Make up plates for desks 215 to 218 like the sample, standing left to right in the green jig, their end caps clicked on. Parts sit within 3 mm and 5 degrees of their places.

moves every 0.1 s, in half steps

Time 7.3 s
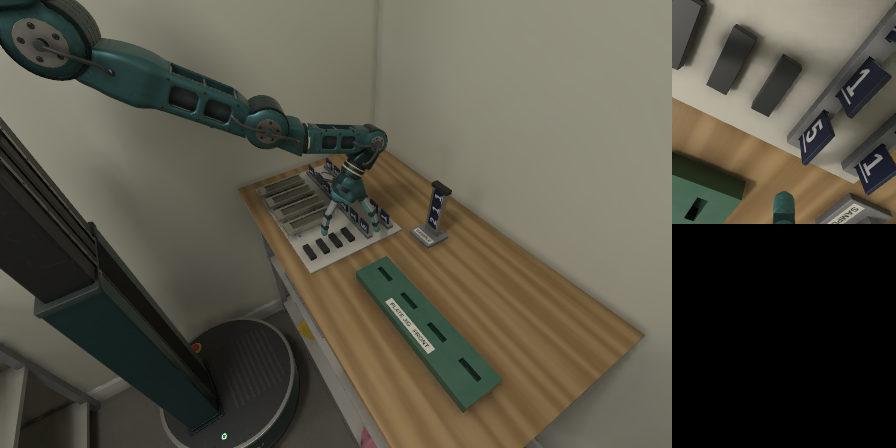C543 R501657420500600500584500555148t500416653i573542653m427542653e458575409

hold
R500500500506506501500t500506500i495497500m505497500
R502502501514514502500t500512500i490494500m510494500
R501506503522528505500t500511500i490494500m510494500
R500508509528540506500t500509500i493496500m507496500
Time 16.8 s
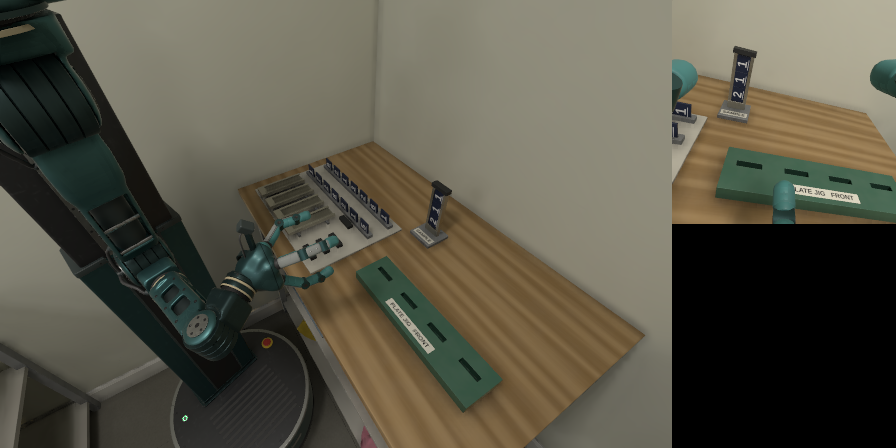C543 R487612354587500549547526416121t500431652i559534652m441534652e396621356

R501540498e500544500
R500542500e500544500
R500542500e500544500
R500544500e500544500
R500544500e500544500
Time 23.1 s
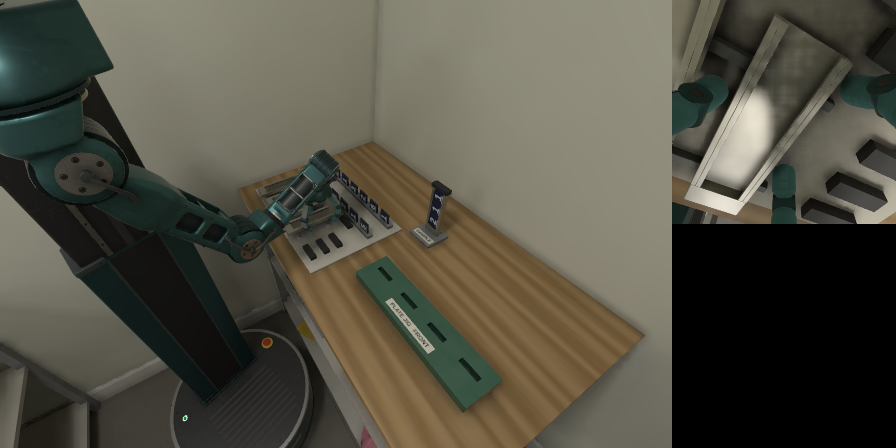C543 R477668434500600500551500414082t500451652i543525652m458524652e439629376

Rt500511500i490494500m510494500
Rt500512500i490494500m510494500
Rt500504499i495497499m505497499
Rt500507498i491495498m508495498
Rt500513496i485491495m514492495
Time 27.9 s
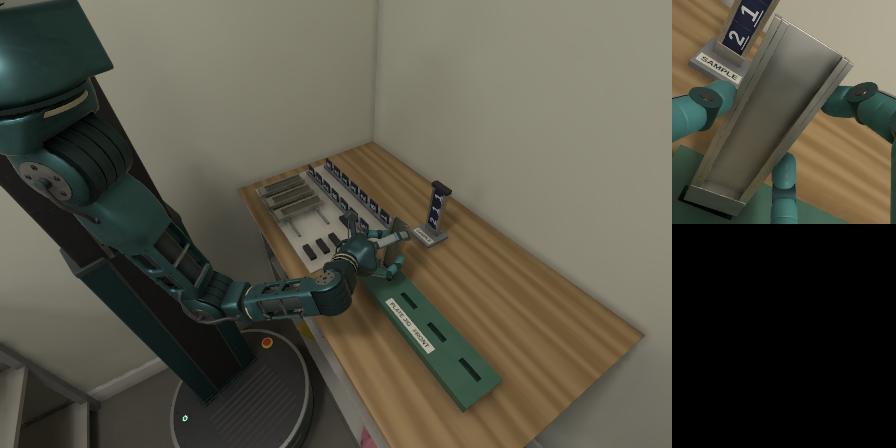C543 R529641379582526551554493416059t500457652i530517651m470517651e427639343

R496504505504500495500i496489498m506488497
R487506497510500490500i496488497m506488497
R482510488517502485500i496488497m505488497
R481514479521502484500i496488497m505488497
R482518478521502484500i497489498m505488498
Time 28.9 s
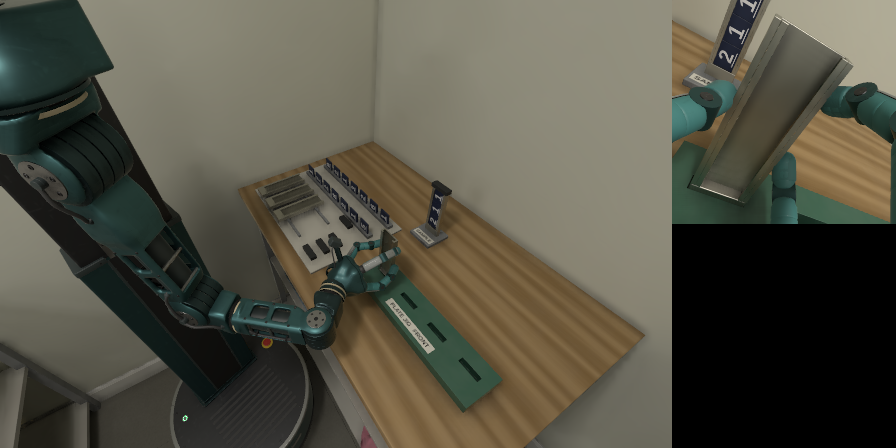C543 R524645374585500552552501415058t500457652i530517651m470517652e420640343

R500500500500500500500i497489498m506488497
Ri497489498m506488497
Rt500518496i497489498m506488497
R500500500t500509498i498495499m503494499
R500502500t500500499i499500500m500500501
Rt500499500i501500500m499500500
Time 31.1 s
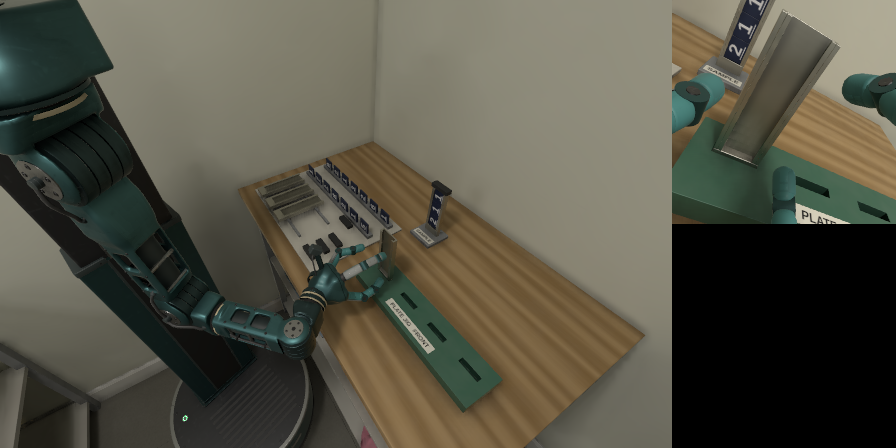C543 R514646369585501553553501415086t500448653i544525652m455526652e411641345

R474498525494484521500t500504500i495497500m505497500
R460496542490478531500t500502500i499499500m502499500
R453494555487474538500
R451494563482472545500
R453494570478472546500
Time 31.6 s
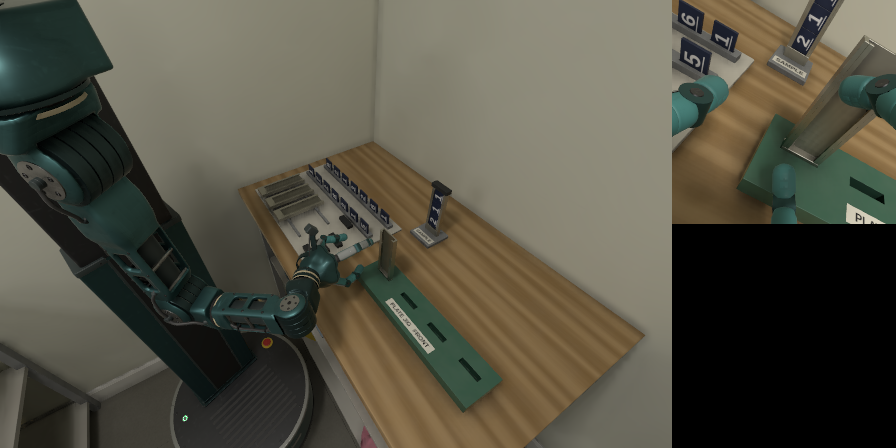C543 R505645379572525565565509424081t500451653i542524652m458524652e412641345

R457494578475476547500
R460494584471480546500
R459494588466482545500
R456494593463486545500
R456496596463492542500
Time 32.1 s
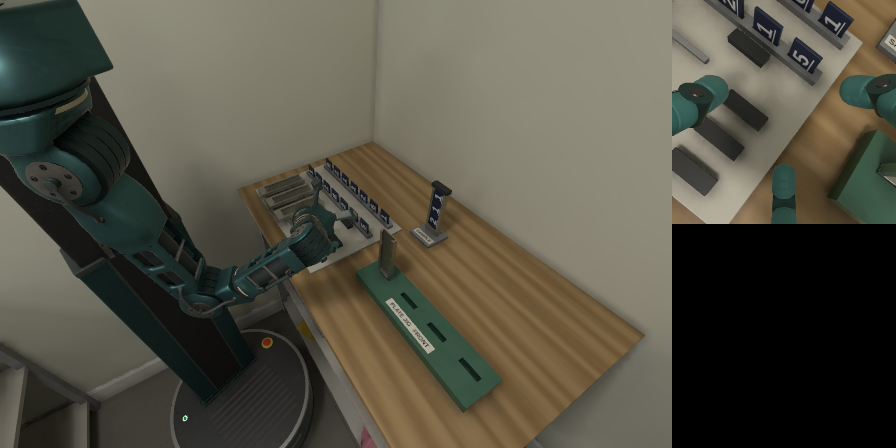C543 R491645403537570561572520433082t500451653i543525652m458524652e425639349

R455494597460496540500
R453496599458500536500
R453496599459504531500
R453496599460510527500
R453494599463514524500
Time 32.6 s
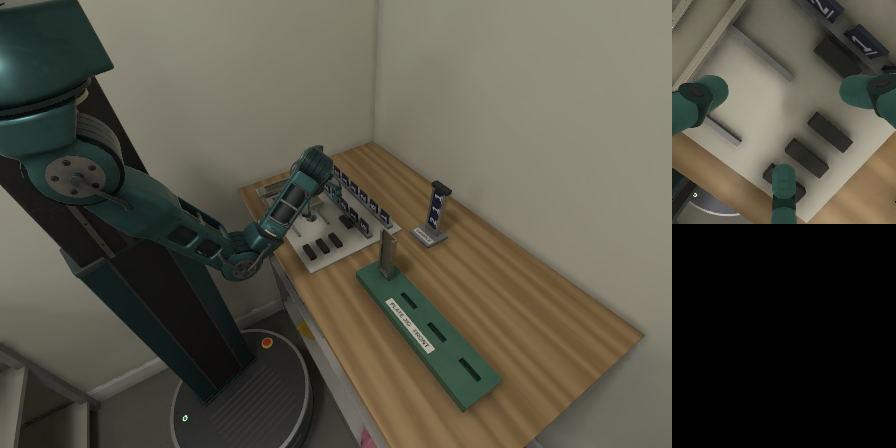C543 R479645428512595529565514425082t500451653i543525652m458524652e439632369

R452496597465518521500
R455502590468518518500
R465518572476516511500
R477534548484512507500
R487540526492506504500
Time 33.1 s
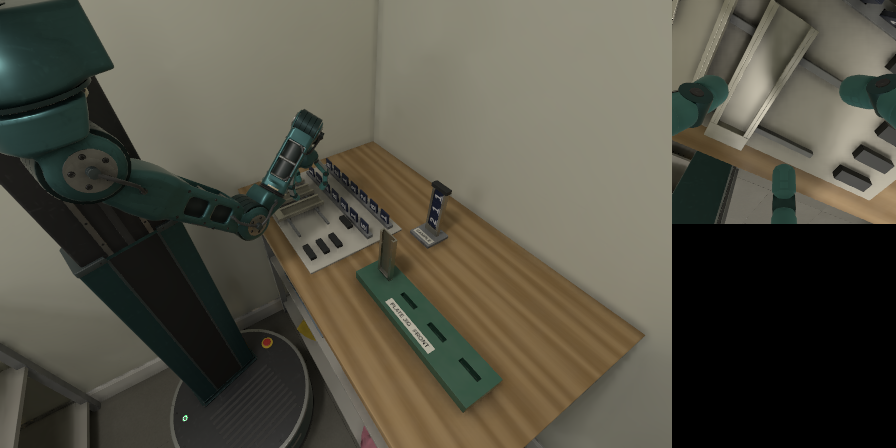C543 R468648449501600501552501415082t500451653i543525652m458524652e440623388

R495534509
R499520502
R501508498
hold
R500500500500502500500
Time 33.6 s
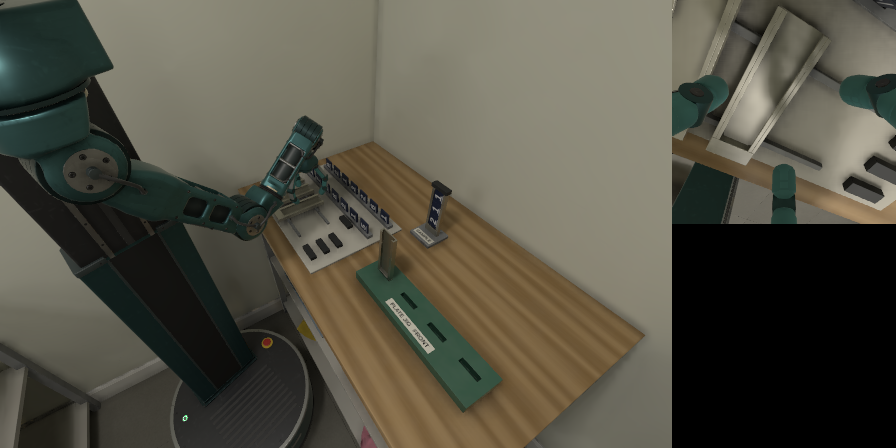C543 R467653450500600500551500414082t500451653i543525652m458524652e439623388

hold
hold
R500518500
R500534500
R498544499
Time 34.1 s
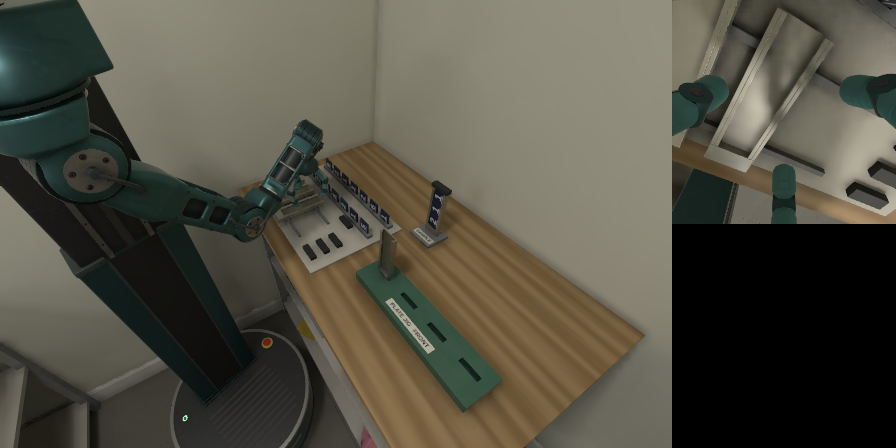C543 R467657450500600500551500414082t500451653i543525652m458524652e438624387

R500544500
R500542500
R500536500
R500528500
R500520500
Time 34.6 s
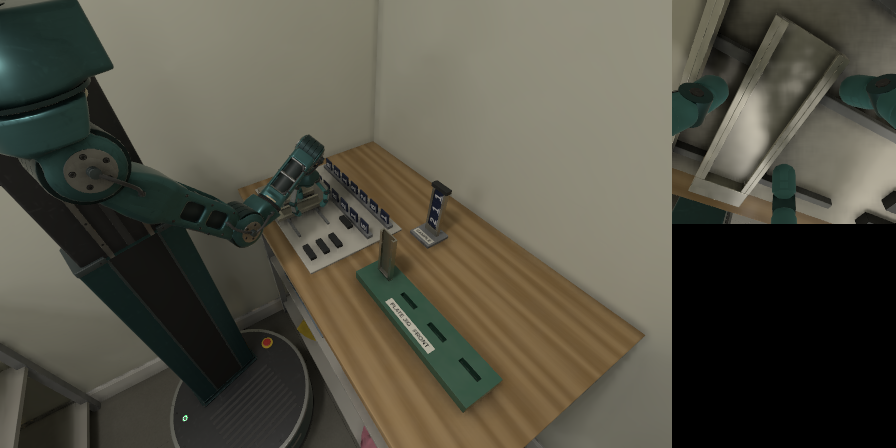C543 R467667450500600500551500414082t500451653i543525652m458524652e437626385

R500510497
hold
R500500500
hold
Rt500503500i498499500m502499500
Rt500508500i493496500m507496500
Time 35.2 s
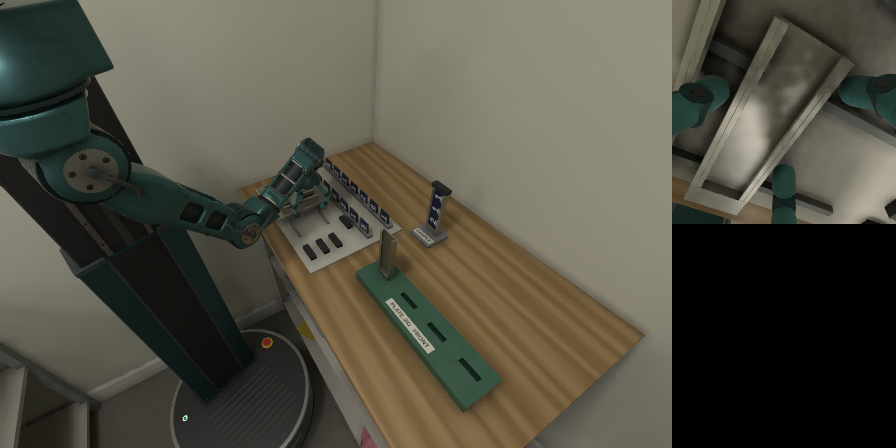C543 R467668450500600500551500414079t500452653i542524652m458524652e436626384

Rt500512500i490494500m510494500
Rt500502500i497498500m503498500
Rt500506498i492495498m508496498
Rt500511497i486492496m513493497
Rt500515496i484491495m515491495
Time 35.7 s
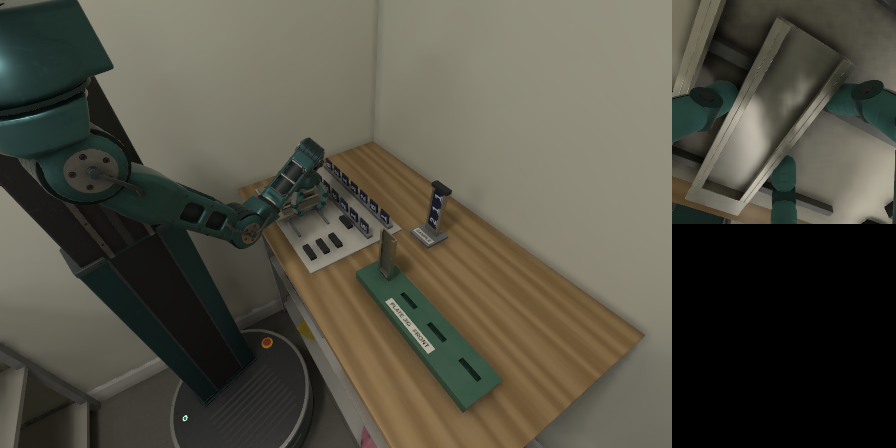C543 R467668450500600500551500414063t500458652i533519652m467519651e436626384

Ri488493497m512493497
Rt500517496i490493497m512492496
Ri490493497m511492497
Ri491493497m511492497
R498496499i491493497m511492497
R501476496i491492497m510491496
R503454490503500497500i491492497m510491496
R514434473506500492500i492492497m510490496
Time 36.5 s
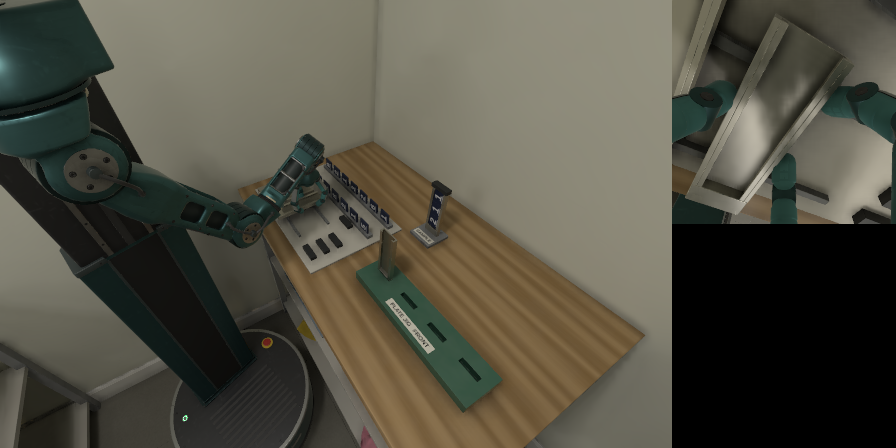C543 R468663449501600501551500414059t500458652i530517651m469518651e437626384

R526428452507498488500i492492498m509490497
R538436431510500482500i492491498m509490497
R545452416513500477500i493491498m509489497
R547464407515498476500i493490497m508489496
R550466407516498474500i493490497m508488496
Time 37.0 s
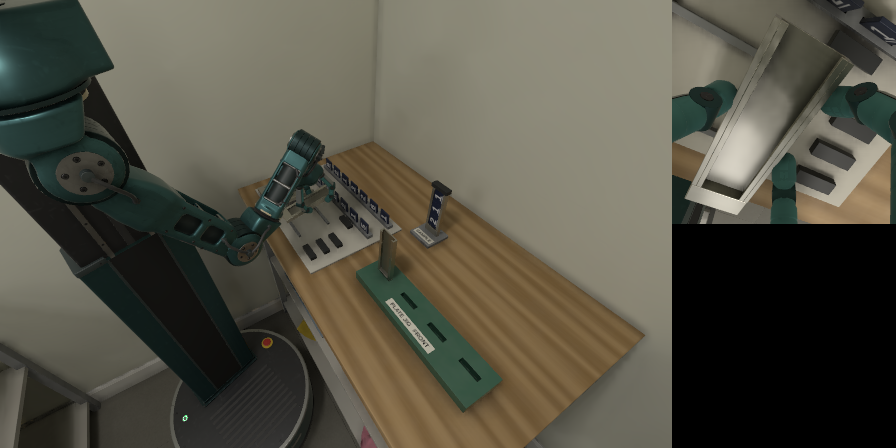C543 R478649431518598512552501414059t500457652i530517651m469518651e437631374

R549468408517498473500i493490497m508488496
R549468408518496471500i494490497m507488497
R549470408517496470500i494490497m507488497
R549470408515496469500i495490497m507488497
R547470407514496467500i495490498m507488497
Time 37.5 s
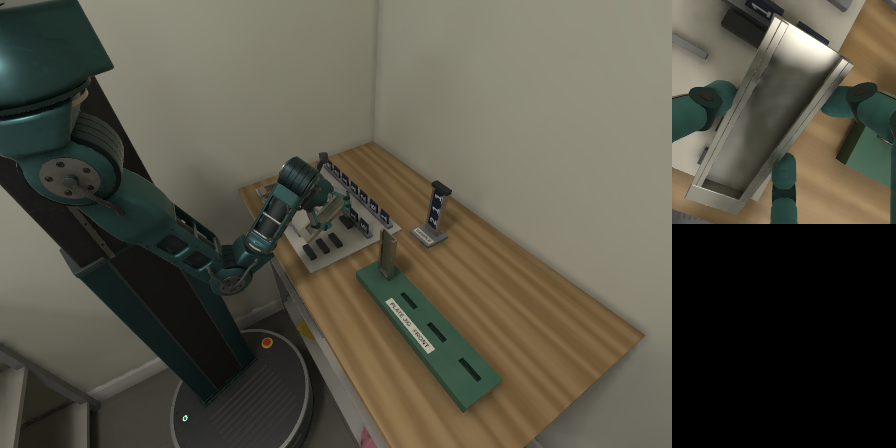C543 R490641410540588527554501416058t500457652i530517651m469518651e433636358

R549470408514496467500i495490498m506488497
R550470407512494469500i496490498m506487497
R552472408512494469500i496489498m506487497
R553476409512496469500i496489498m506487497
R556478409512496469500i496489498m506487497
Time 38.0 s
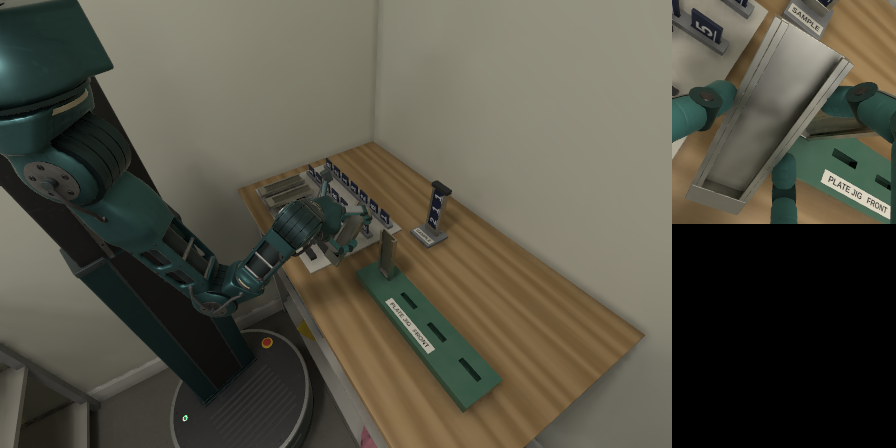C543 R505632383563566541558495419059t500457652i530517651m469518651e431638346

R556482409513496472500i496489498m506488497
R559484411513498472500i496489498m506488497
R563488412514500470500i496489498m506488497
R567492418516502471500i496489498m506488497
R573508436517502475500i496489498m506488497
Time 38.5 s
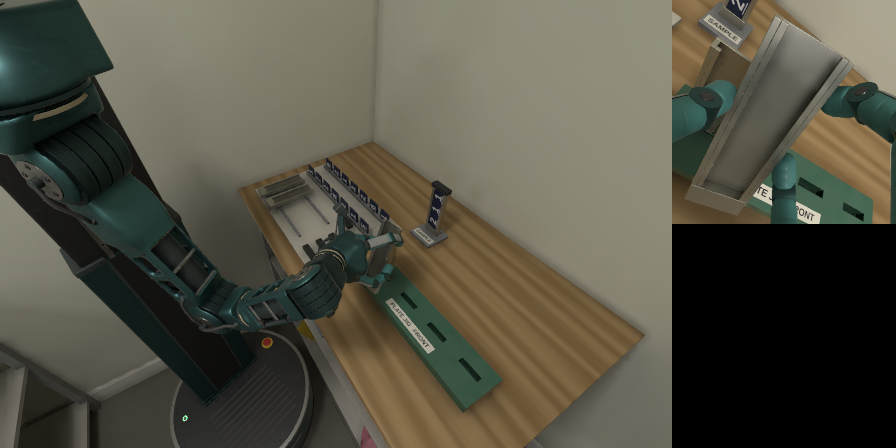C543 R520628362575544549558490419059t500457652i530517651m469518651e435636336

R577524459516504480500i496489498m506488497
R570536490511504486500i496489498m506488497
R560538512508506491500i497489498m506488497
R543532520505504494500i497489498m506488497
R529524516i497489498m506488497
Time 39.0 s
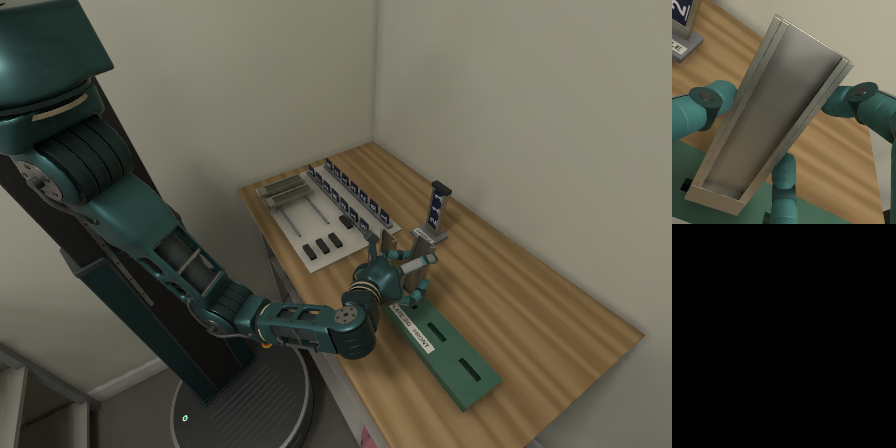C543 R539635357582526551555492417059t500457652i530518651m469518651e440633334

R515512507501502498500i497489498m506488497
Ri497489498m506488497
R499500502500500500500i497489498m506488497
Ri497489498m506488497
R499502502i497489498m506488497
R497508500i497489498m506488497
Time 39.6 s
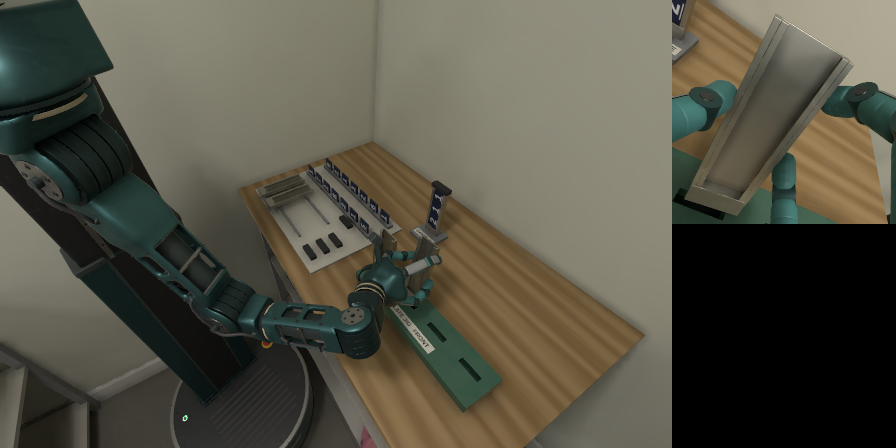C543 R541637358582525551554492416059t500457652i530518651m469518651e441633334

R496514502499502502500i497489498m506488497
R497516500i497489498m506488497
R499512502500502500500i497489498m506488497
R500510500i497489498m506488497
R500508500i497489498m506488497
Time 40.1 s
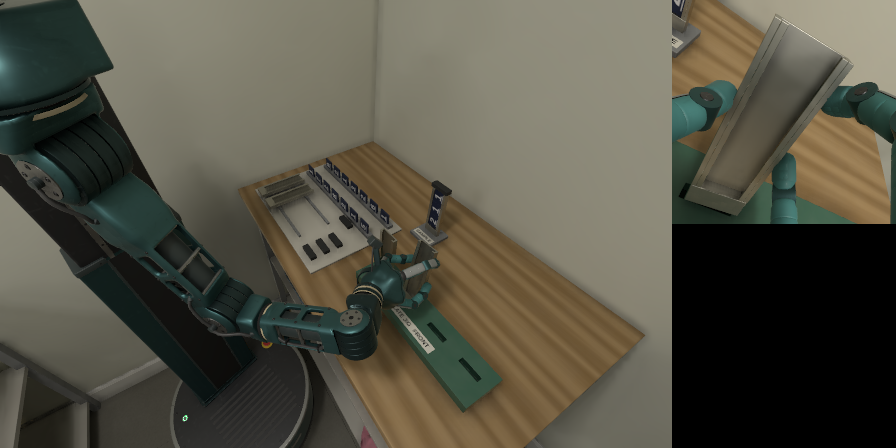C543 R540640358583525550553492416059t500457652i530518651m469518651e440634335

R505506504i497489498m506488497
R508502506i497489498m506488497
R501502506503500497500i497489498m506488497
R492504501508500493500i497489498m506488497
R484508492514500489500i497489498m506488497
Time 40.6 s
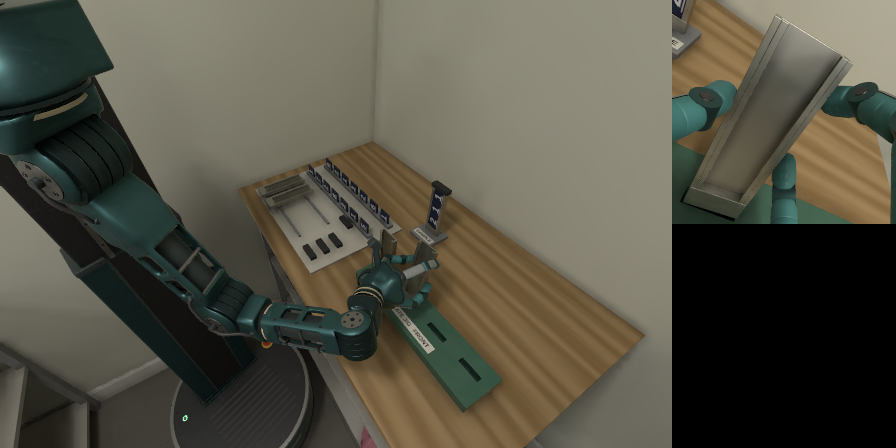C543 R540642359583523550553493416059t500457652i530518651m470518651e439634335

R480512484519502482500i497489498m506488497
R481516479522502482500i497489498m506488497
R484516479520502485500i497489498m506488497
R488514483514500489500i497489498m506488497
R492512488511500493500i497489498m506488497
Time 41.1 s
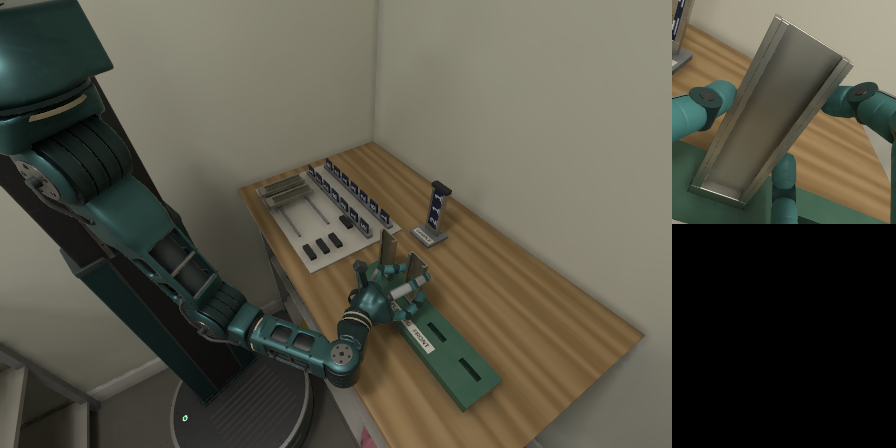C543 R536645354586503552552500414059t500457652i530518651m470518651e435636334

Ri497489498m506488497
Ri497489498m506488497
Ri497489498m506488497
Ri497489498m506488497
Rt500513497i497492498m505493498
R500502500t500504499i499497499m501497499
Rt500499500i501500500m499500500
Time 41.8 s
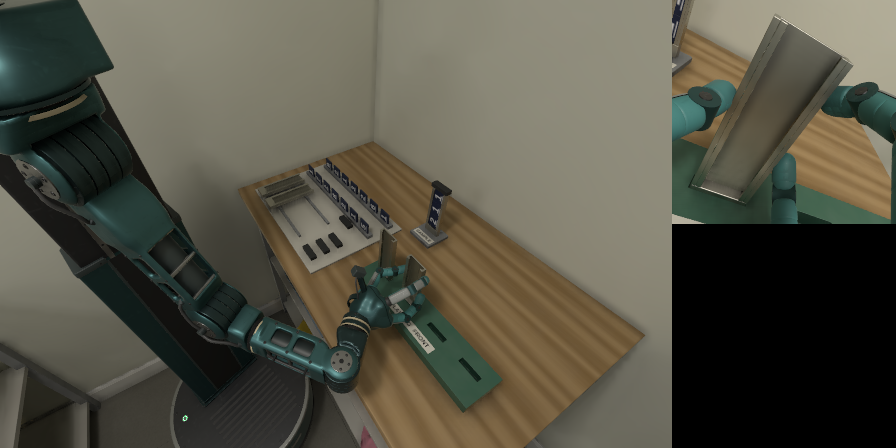C543 R536646354586500552552501414060t500456652i531518651m469518651e435635334

R498502499t500499500i501501500m499501500
Rt500499500i502501500m498501500
R497502500t500499500i503501500m498501500
R496502499t500495500i507504501m493504501
R493500499t500490500i512507501m486508501
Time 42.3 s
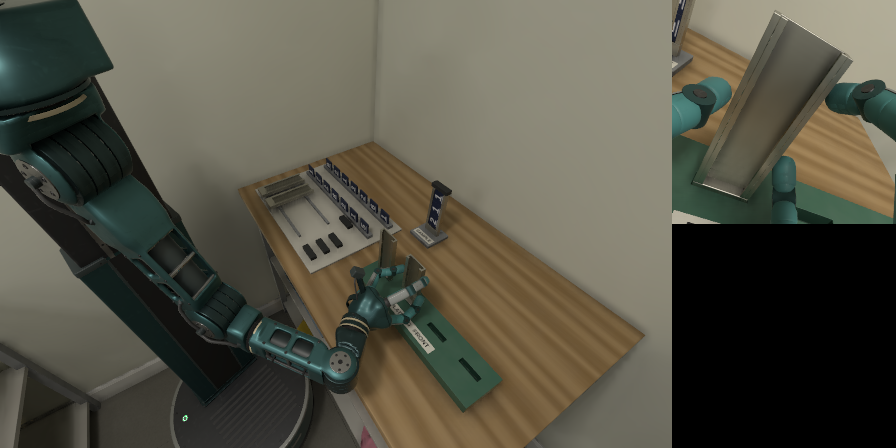C543 R535646353586501551551501414071t500451653i536521652m464521652e435636334

R488500498t500493500
R482498493t500498500m493504500
R474498487t500502500
R470500486
R470500483m501500500
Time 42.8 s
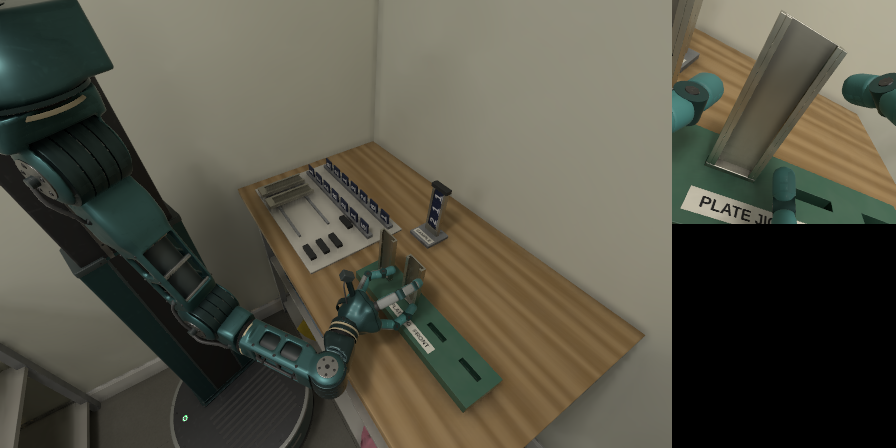C543 R529646351586501551551501414087t500448653i544525652m455526652e430637335

R474500484
R479500488
R488500493
hold
hold
hold
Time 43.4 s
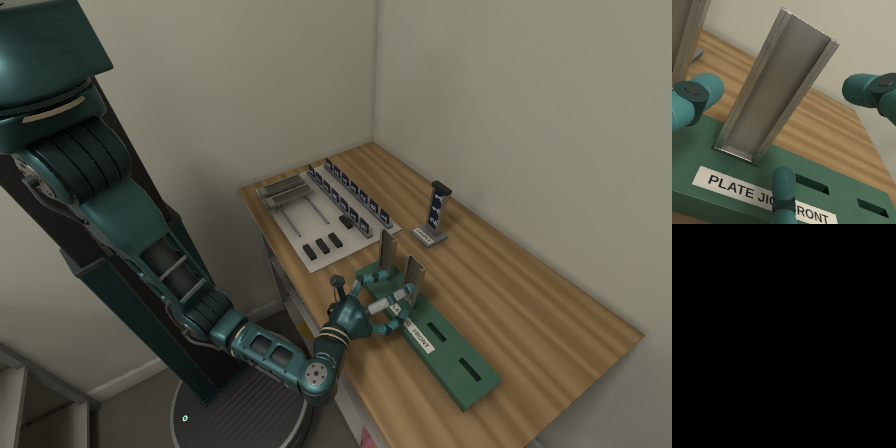C543 R525646349586501552551501414087t500448653i544525652m455526652e427638335

R485498519497492510500t500502500i498499500m502499500
R466496539492484522500t500506499i492496499m508496499
R447494562489478535500t500502500i498499500m502499500
R434494578486474543500i501500500
R428494586482472547500
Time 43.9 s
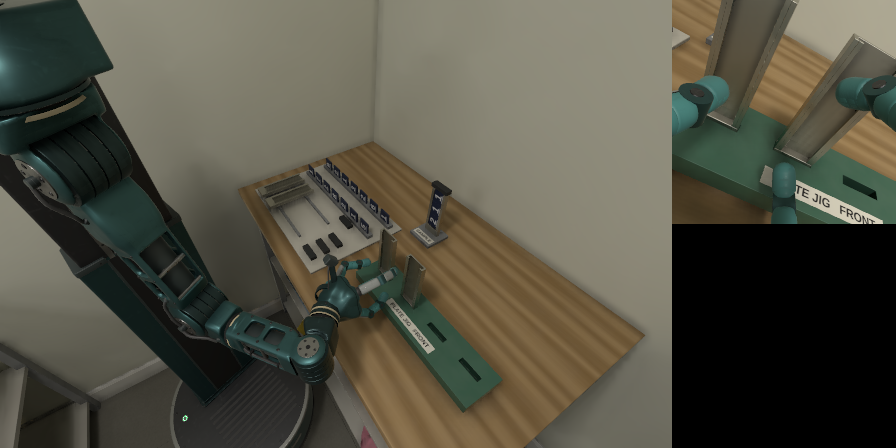C543 R515645361575524562562508422080t500451652i541524652m459524652e423639338

R429496587481474546500
R434496591478476546500
R439494597475480544500
R444494601473484540500
R448494605473486537500
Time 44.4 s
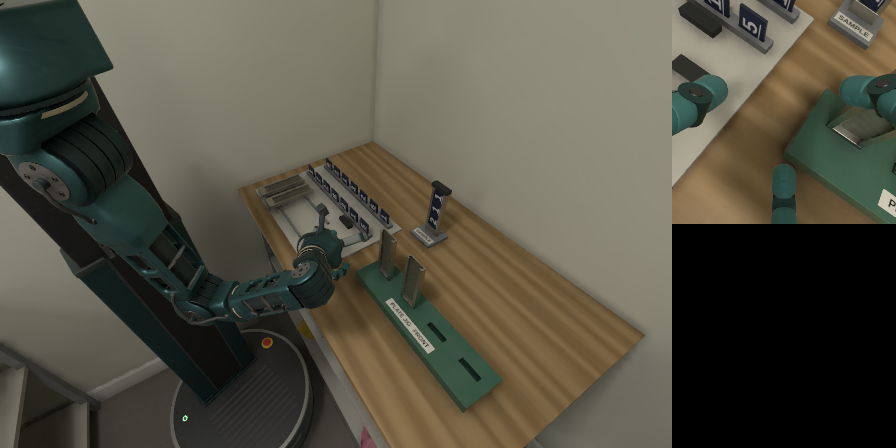C543 R497645385545562564570519431082t500450653i542524652m458524652e424640344

R450494606471490536500
R451494607469492532500
R453496606469494529500
R453496609470498527500
R453496609470500524500
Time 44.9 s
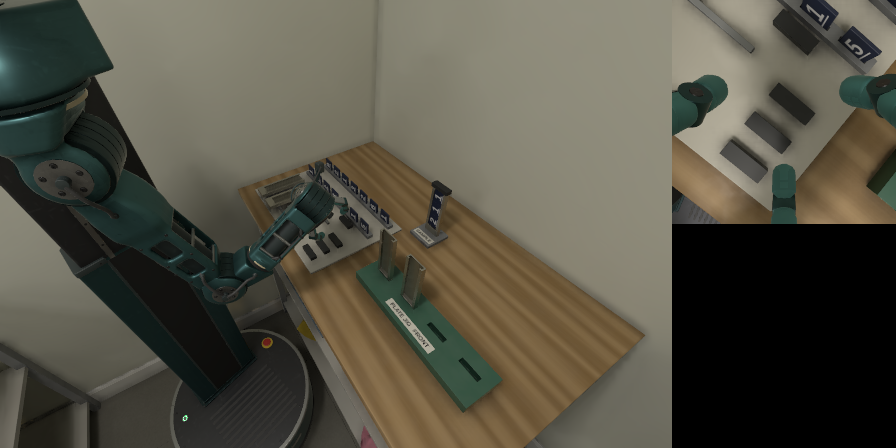C543 R484645413521587544568519429082t500450653i542524652m458524652e433636356

R450496609471502520500
R450496609472506519500
R450496609473508517500
R450496606476510514500
R450498606477510512500
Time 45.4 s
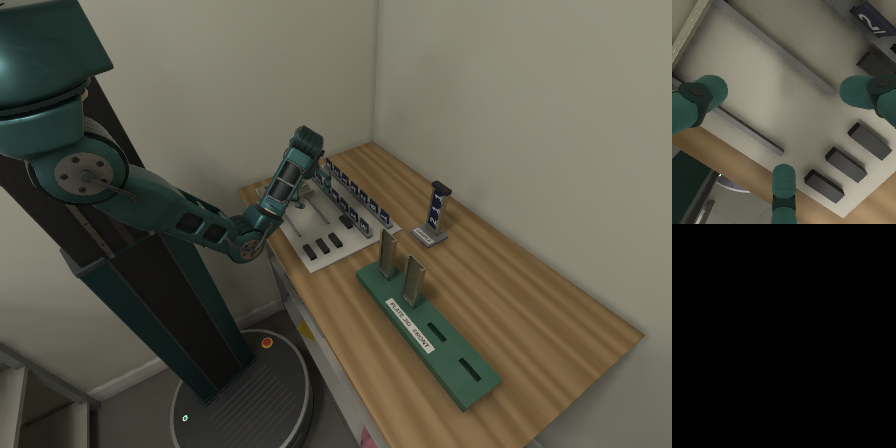C543 R470645440507598519561510422082t500450653i542524652m458524652e439628378

R450500606478512511500
R454502601480514509500
R462516585485512506500
R471532564489510504500
R483540537
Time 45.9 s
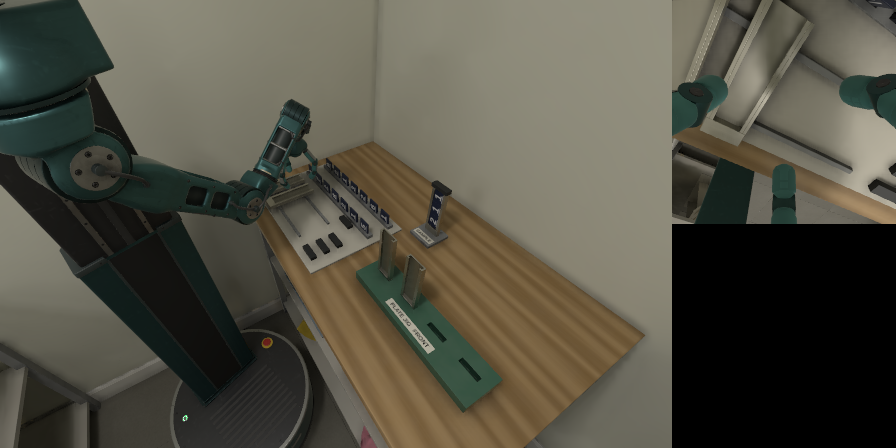C543 R459648464500600500552500414082t500450653i542524652m458524652e437618397

R495536516
R500524503502500501500
hold
hold
hold
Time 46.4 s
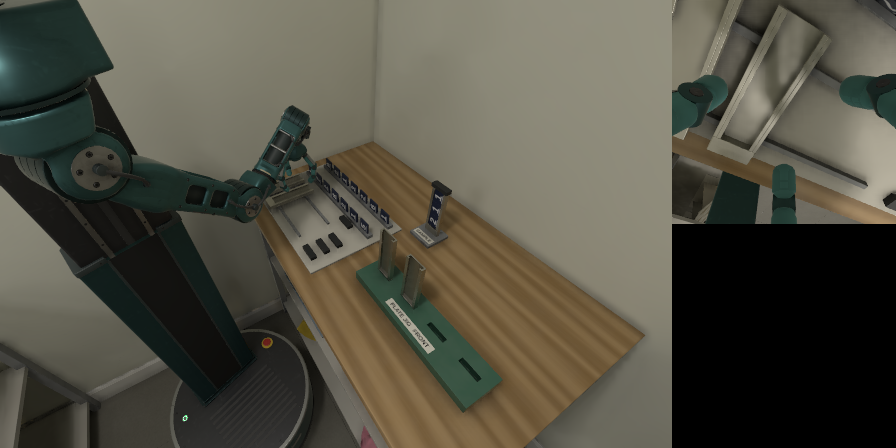C543 R458653466500600500551500414082t500450653i542524652m458524652e436618397

R500518500
R500536500
R500546497
R500544500
R500542500
